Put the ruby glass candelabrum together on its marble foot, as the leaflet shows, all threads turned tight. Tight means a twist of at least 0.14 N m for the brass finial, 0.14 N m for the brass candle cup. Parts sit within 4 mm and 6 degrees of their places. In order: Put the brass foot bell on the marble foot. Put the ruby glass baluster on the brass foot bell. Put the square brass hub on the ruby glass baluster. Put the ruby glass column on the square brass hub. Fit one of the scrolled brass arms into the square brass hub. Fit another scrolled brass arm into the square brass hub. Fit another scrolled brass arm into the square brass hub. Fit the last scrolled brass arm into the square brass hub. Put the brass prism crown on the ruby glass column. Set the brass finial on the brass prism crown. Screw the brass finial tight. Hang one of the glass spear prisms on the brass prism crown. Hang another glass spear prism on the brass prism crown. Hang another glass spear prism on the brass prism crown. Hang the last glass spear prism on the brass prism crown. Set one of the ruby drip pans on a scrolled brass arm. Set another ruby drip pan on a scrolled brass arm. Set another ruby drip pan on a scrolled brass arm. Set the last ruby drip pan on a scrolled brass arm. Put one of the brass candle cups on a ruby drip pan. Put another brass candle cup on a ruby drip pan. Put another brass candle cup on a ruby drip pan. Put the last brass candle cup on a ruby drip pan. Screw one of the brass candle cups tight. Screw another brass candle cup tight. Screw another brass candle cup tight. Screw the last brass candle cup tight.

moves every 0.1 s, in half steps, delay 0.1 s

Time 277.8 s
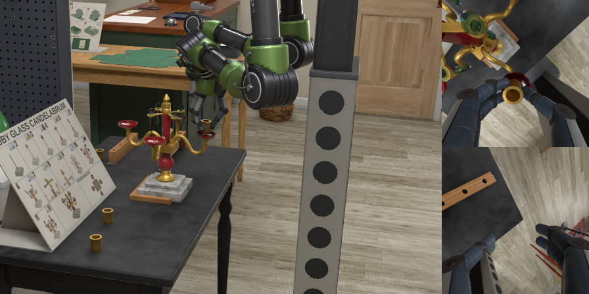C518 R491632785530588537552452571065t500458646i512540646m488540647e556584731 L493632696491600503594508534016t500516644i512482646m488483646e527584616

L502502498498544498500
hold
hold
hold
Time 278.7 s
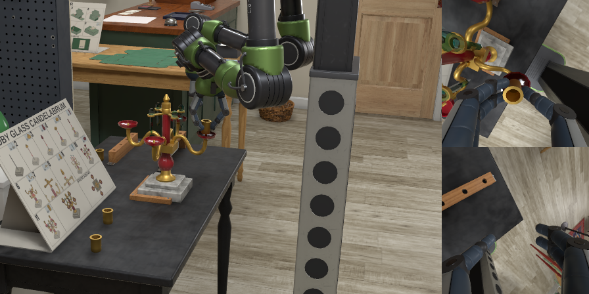C518 R491632785530588537552452571065t500458646i512540646m488540647e556584731 L493632696492600503599507516019t500518644i512482646m488483646e525585618

L501480496500494500500t500503500i500496500m500496500
L496462493502486498500t500508500i500492500m500491500
L484450481505464495500t500514501i500487500m500486501
L468448468508442490500i500489500m500489501
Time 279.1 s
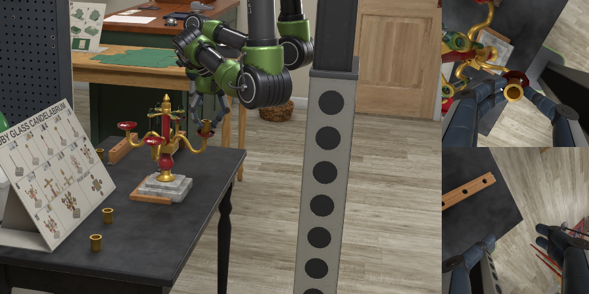C518 R491632785530588537552452571065t500458646i512540646m488540647e556584731 L493628695493600503598507520030t500523645i512476646m488477646e526585618

L448460450508426488500i500493500
L428472436506418489500
L412488427502418491500
L401500422501416494500
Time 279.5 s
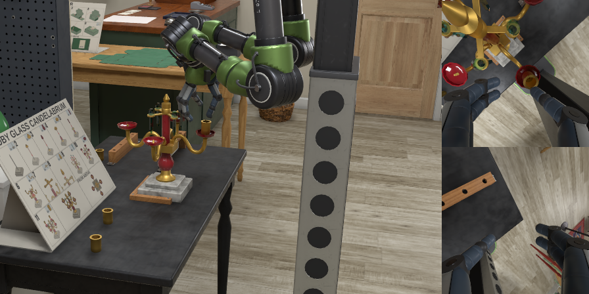C518 R491632785530588537552453571065t500458646i512540646m488540647e556584731 L484622687498600505582499557048t500533645i512467647m488468647e534583618

L394512421499416496500
L391520424500416498500
L391526426500416500500
L392532430500418502500
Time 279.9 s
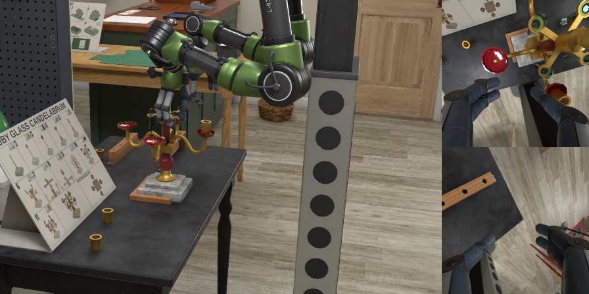C518 R491632785530588537552453571065t500458646i512540646m488540647e556584731 L466624675499600505546496589049t500533645i512467647m488468647e538583625

L395540433500418502500
L400550436500416502500
L406564439498416500500
L415578441498416498500
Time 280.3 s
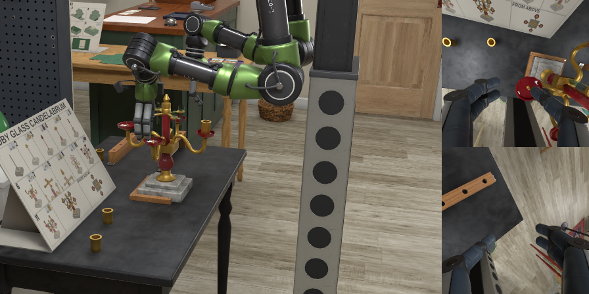C518 R491632785530588537552453571065t500458646i512540646m488540647e556584731 L449630664497600505500495600049t500533645i512467647m488468647e535584631

L424592443495418497500
L433600445495420497500
L440604450495424497500
L449600456495428497500
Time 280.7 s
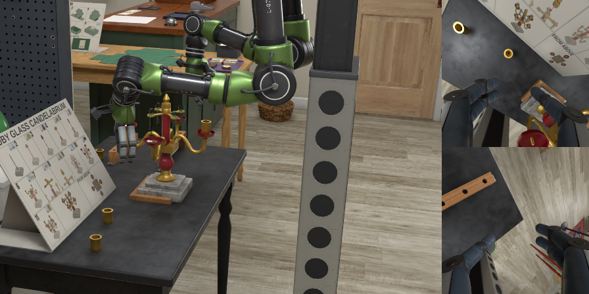C518 R491632785530588537552453571065t500458646i512540646m488540647e556584731 L436645655499600503455497589049t500533645i512467647m488468647e531585633

L459582464496442499500
L472560474496458499500
L484534485498476500500
L492516493498488500500
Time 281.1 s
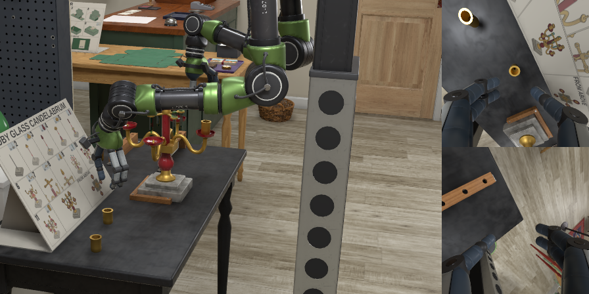C518 R491632785530588537552452571065t500458646i512540646m488540647e556584731 L430658649500600501429500570049t500533645i512467647m488468647e526586633

hold
hold
hold
R502500500 L502500500
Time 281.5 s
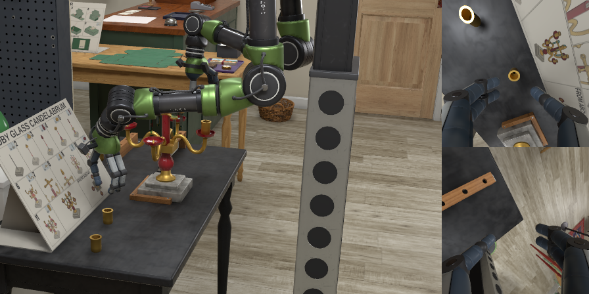C518 R491632785530588537552452571065t500458646i512540646m488540647e556584731 L429659648500600500427500568049t500533645i512467647m488468647e526586633

R502510500e500510500 L502510500e502510500
R502526500e500528500 L502526500e502528500
R502546500e502544500 L502544500e502544500
R502556500e502552500 L502556500e500554500
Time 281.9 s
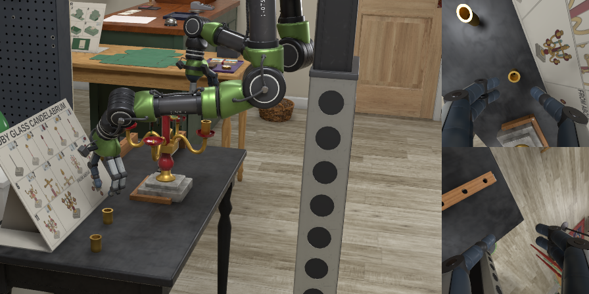C518 R491636785530588537552452571065t500458646i512540646m488540647e556588731 L429663648500600500427500568049t500533645i512467647m488468647e526589633

R502558500e502554500 L502558500e500554500
R502548500e500554500 L502548500e502554500
R502530500e500538500 L502530500e502538500
hold
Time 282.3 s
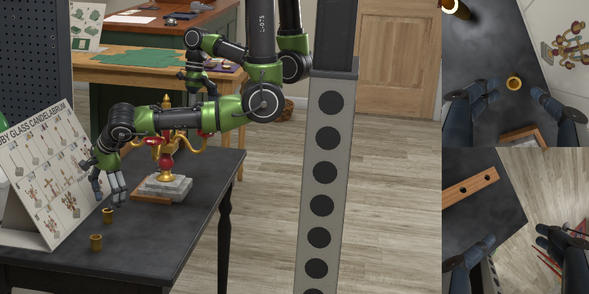C518 R491644785530588537552452571065t500458646i512540646m488540647e556596731 L429672648500600500427500568049t500533645i512467647m488468647e526598633

hold
L502500500
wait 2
L502518500t500495500i500505500m500505500
L502536500
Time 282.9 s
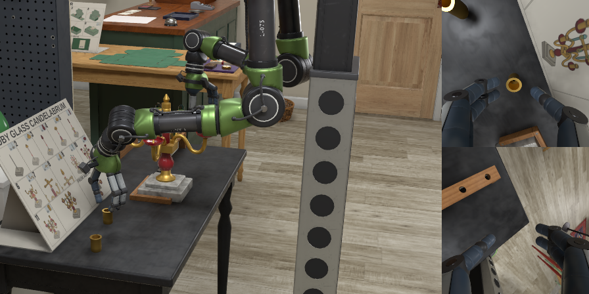C518 R491644785530588537552452571065t500458646i512540646m488540647e556597731 L429672648500600500427500568047t500533645i512468647m488469647e526598633

L502546500i500505500
L502542500t500497499m500503499
L500528498500500502500t500492498i500506499m500506498
Lt500499500i500501500m500500499
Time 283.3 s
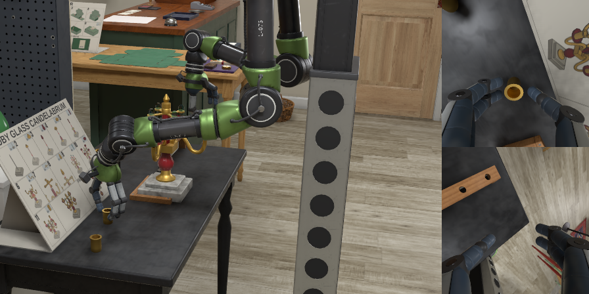C518 R491644785530588537552452571065t500458646i512540646m488540647e556597731 L429680648500600500427500568036t500527645i512473646m488474646e524599633

R502500500 Lt500501501m500499500
Lt500504501m500497501
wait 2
Rt500508500i500492500m500492500 Lt500491500i500508500m500508500
Rt500512500i500488500m500488500 Lt500488500i500512500m500512500
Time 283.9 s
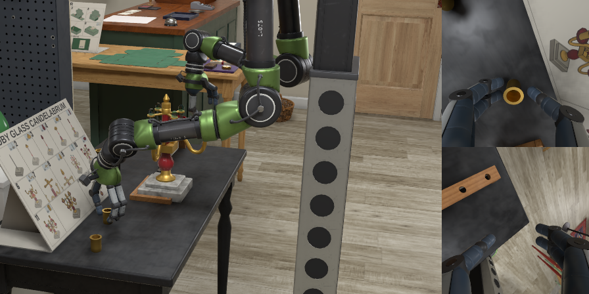C518 R491645785530588537552452571065t500458646i512540647m488540647e556597731 L429680648500600500427500568038t500528645i512474646m488473646e524599633

Rt500512500i500488500m500488500 Lt500488500i500512500m500512500
Rt500503500i500497500m500497500 Lt500498499i500502499m500502499
Rt500509498i500493499m500493499 Lt500493497i500505498m500505498
Rt500503499i500498499m500498499 Lt500487494i500509496m500509496
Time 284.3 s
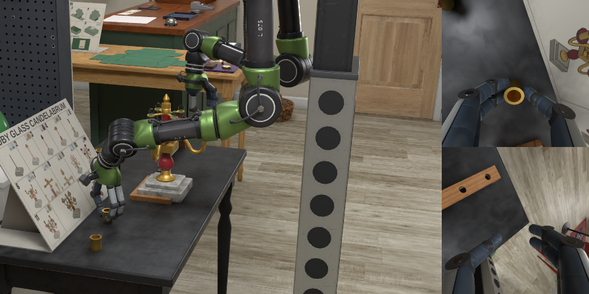C518 R491645785530588537552452571044t500469646i512530647m488530647e556597731 L429680648500600500427500568020t500519645i512482647m488482647e524599633

Rt500510498i500493499m500493499 Lt500484494i500512496m500512496
Rt500501500i500499500m500499500 L502498500m500512496
R491502498498500502500t500498501i500500501m500500501 L502486502i500513496m500513496
R472504494497500505500i500502501m500502501 L502466502
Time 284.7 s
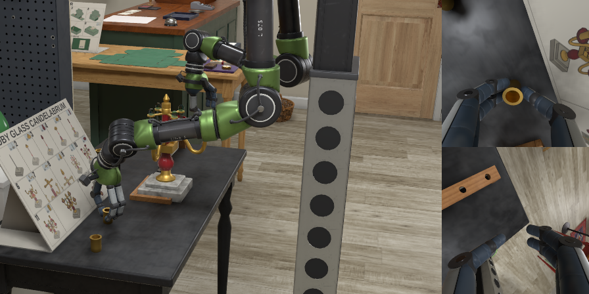C518 R491645785530588537552452571032t500476644i512525646m488525646e556597731 L429680648500600500427500568016t500516644i512483646m488482646e525599633

R442510488493502508500 L505438513500502500500
R415514484490502510500 L507414531500506500500
R393520479489504513500 L510396553500512500500
R380522477487504515500 L512390573500514500500
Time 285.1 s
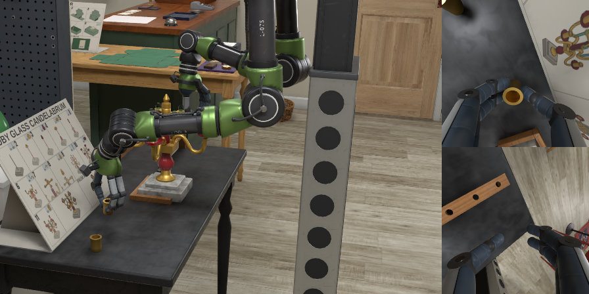C518 R481646783527590533554457572037t500472645i512527647m488527647e549598736 L430670651499600500428499569016t500516644i512483646m488482646e528598632

R374522475485504516500 L513390585502514500500
R372522475483504516500 L515394595502514500500
R372522475484504518500 L518396598504514499500
R372522475484504518500 L519398602504516499500
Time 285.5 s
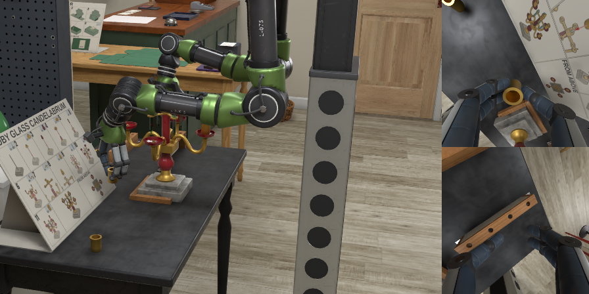C518 R460651779521595525559468574037t500472645i512527647m488527647e536599743 L431652665499600500434499575016t500516644i512483646m488482646e527598630

R372522475485504518500 L521400604503516497500
R372524475485504518500 L522404606503516497500
R372526475483504516500 L520410610503516497500
R372528475483504516500 L524420616503516497500
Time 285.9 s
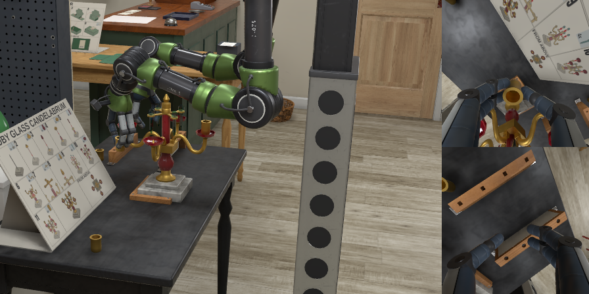C518 R438655774513598517563479575037t500472645i512527647m488527647e521597748 L435636682500600502441499581016t500516644i512483646m488482646e520599631

R374532477483504516500 L527438619502516498500
R376536476484504518500 L529460623499516496500
R385544479485504516500 L529482610499514496500
R398550482485504514500 L524498591499510496500
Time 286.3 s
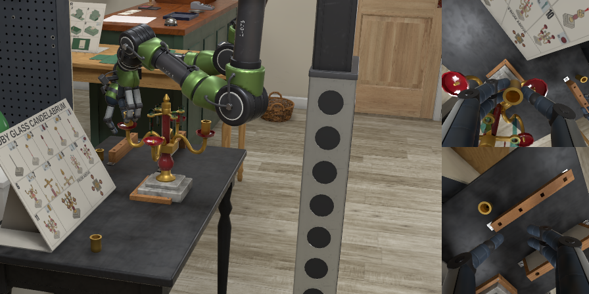C518 R417661770505600507566492574037t500472645i512527647m488527647e506592752 L438627702502600502449500586016t500516644i512483646m488482646e511599637

R423554486488504509500 L519504559500508498500
R453554490 L511504530
R480542494497502505500 L506500509500502500500
R495526497
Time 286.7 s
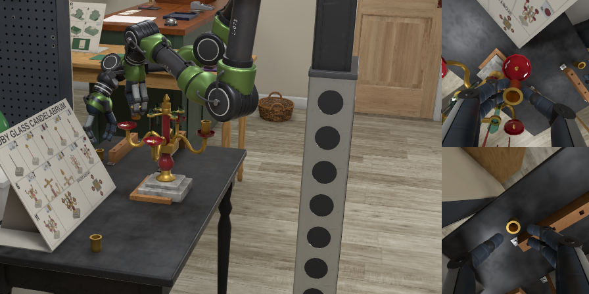C518 R404670768501600500568499573037t500472645i512527647m488527647e494586756 L441627712503600500452501588016t500516644i512483646m488482646e508598640

hold
hold
L502500500
hold
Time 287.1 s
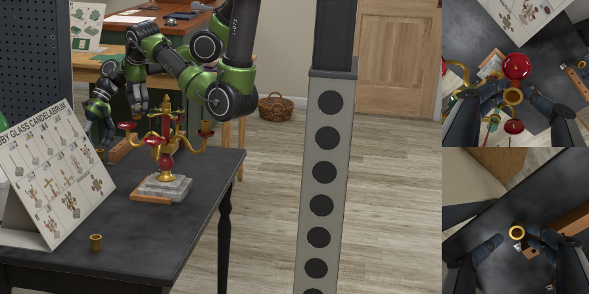C518 R404672768500600500568500573037t500472645i512527647m488527647e493586756 L441627712503600500452501588016t500516644i512483646m488482646e508598640

R502498500 L500500498
L488504492498500498500
L474508485493500497500
L463512482491500498500
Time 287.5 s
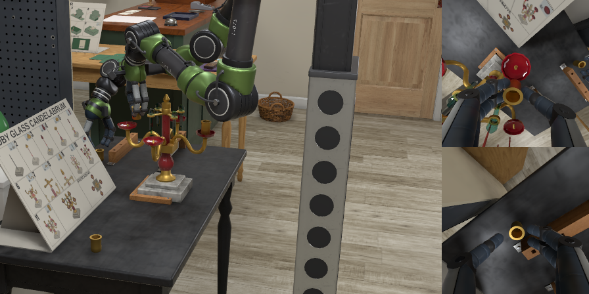C518 R404672768500600500568500573037t500472645i512527647m488527647e494586756 L440628712503600500452502588016t500516644i512483646m488482646e507598641

L461512482489500498500
hold
L488502492
hold
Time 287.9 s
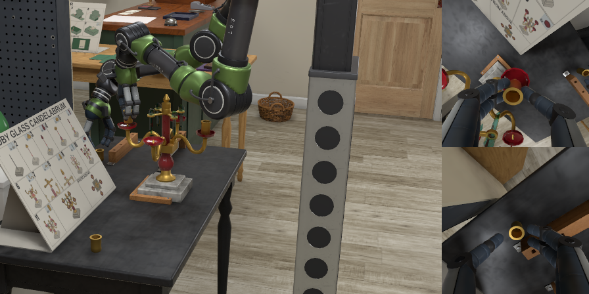C518 R404672768500600500568500573037t500472645i512527647m488527647e494586756 L435630709505600495452507588016t500516644i512483646m488482646e504598643

L502498498t500488496i500513495m500513495
hold
hold
L502502500
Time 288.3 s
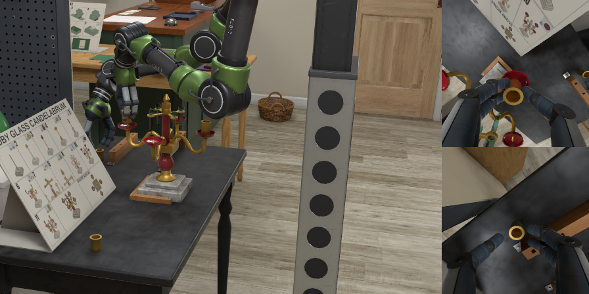C518 R404672768500600500568500573037t500472645i512527647m488527647e494586756 L434629709505600495452507588016t500517645i512484646m488483646e504598643

L502504500
L502508500500500498500
L502508498
L502510498
